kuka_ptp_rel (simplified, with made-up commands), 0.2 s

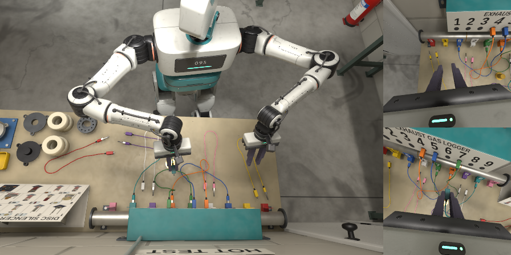R joints 107 40 -93 106 87 -87 68, 515 -161 276, 33 -1 -94, -3 -100 0, 15. L joints 118 40 -109 105 88 -73 64, 546 171 281, 43 -1 -90, -2 -100 0, 29. Torso joints 356. Base. Camera 657 -198 1214, -30 14 -94, 17 98 9

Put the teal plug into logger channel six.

R: PTP_REL {A1 -3.21, A2 -5.78, A3 -1.76, A4 -8.56, A5 -3.36, A6 2.27, A7 1.17}
R: GRIP(0.2)
